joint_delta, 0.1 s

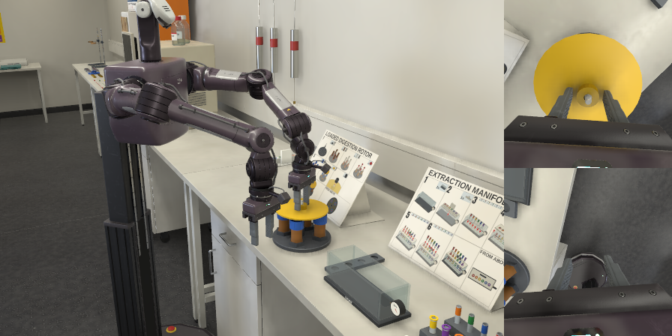R joints 102 41 -125 78 -65 14 -31, 556 -306 170, 0 0 -100, -37 -93 0, 53. L joints 89 2 -116 54 -68 14 -50, 583 38 136, 0 0 -100, -26 -97 0, 50. Torso joints 929. Base. Camera 981 -1512 810, -33 89 -32, 94 34 -2

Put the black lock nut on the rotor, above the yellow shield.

L505503503506495500504500 B500500500
